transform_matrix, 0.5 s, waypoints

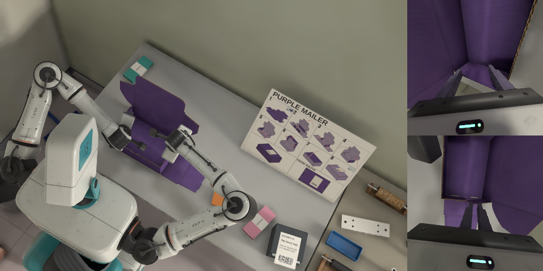R 433 -120 100, 29 13 -95, 96 -3 29, 14. L 431 106 60, 52 30 -80, -83 -7 -56, 81. Base. Camera -180 -405 1686, 40 13 -91, 49 -87 9
right matrix: -0.011 0.957 0.290 0.433 0.991 -0.029 0.132 -0.120 0.135 0.289 -0.948 0.100; gripper: 0.014
left matrix: 0.225 -0.826 0.517 0.431 -0.950 -0.069 0.304 0.106 -0.215 -0.560 -0.800 0.060; gripper: 0.081
base: 0.000 0.000 0.000

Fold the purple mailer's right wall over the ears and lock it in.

right matrix: 0.007 0.939 0.343 0.446 1.000 -0.009 0.002 -0.111 0.005 0.343 -0.939 0.077
left matrix: 0.205 -0.870 0.448 0.430 -0.957 -0.082 0.278 0.107 -0.206 -0.486 -0.849 0.055; gripper: 0.080
